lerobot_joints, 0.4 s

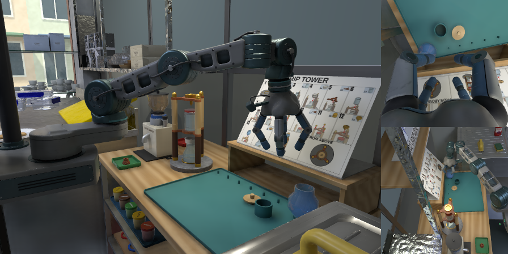R joints -2 54 62 27 -49 82 -39, 624 -361 966, 14 -2 -99, 80 60 11, 67, tips 0 -43 158, 43 0 157, 0 43 158, -43 0 157. Torso joints 584. Base. Camera 19 -871 1192, 49 84 -23, 86 -50 0
{"j1.pos": -2.3, "j2.pos": 53.9, "j3.pos": 62.4, "j4.pos": 26.8, "j5.pos": -49.1, "j6.pos": 82.2, "j7.pos": -39.0, "grip.pos": 42, "thumb_x.pos": 0.0, "thumb_y.pos": -42.7, "thumb_z.pos": 157.7, "index_x.pos": 42.7, "index_y.pos": 0.0, "index_z.pos": 157.2, "middle_x.pos": 0.0, "middle_y.pos": 43.2, "middle_z.pos": 157.9, "ring_x.pos": -43.0, "ring_y.pos": 0.0, "ring_z.pos": 157.3, "t1.pos": 583.7, "forward.pos": 0.0, "left.pos": 0.0, "turn_left.pos": 0.0}

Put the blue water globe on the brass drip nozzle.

{"j1.pos": 18.4, "j2.pos": 33.0, "j3.pos": 71.6, "j4.pos": 20.7, "j5.pos": -43.5, "j6.pos": 78.7, "j7.pos": -53.8, "grip.pos": 42, "thumb_x.pos": 0.0, "thumb_y.pos": -42.8, "thumb_z.pos": 157.6, "index_x.pos": 42.8, "index_y.pos": 0.0, "index_z.pos": 157.1, "middle_x.pos": 0.0, "middle_y.pos": 43.3, "middle_z.pos": 157.8, "ring_x.pos": -43.1, "ring_y.pos": 0.0, "ring_z.pos": 157.3, "t1.pos": 583.8, "forward.pos": 0.0, "left.pos": 0.0, "turn_left.pos": 0.0}
